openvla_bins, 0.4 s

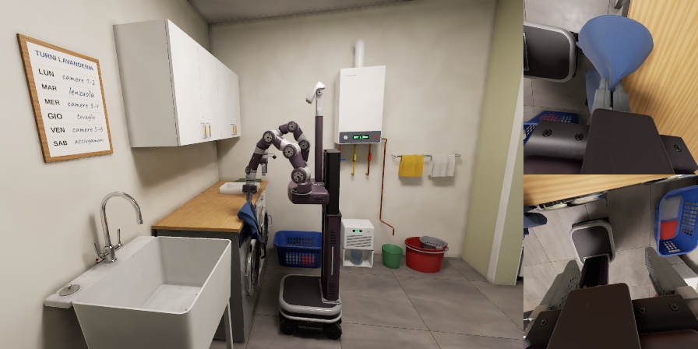R 23 -13 1913, 3 98 20, 15 -20 97, 94. L -88 195 1613, -7 100 3, -99 -7 14, 7. Base. Camera 1484, -3 -98 -19

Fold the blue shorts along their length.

128 128 128 128 128 128 255 104 133 133 129 128 126 13 128 128 128
